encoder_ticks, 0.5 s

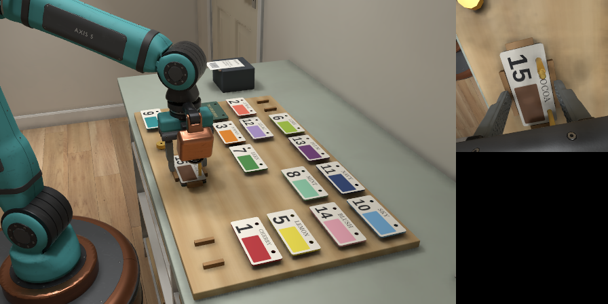R joints 6 -15 125 0 70 61, 478 -43 41, 0 0 -100, 92 40 0, 62. Camera 665 -916 565, -9 87 -49, 99 11 0
2116,1873,3468,2050,2850,2737,62

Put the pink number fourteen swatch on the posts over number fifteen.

2132,1892,3390,2050,2910,2722,62
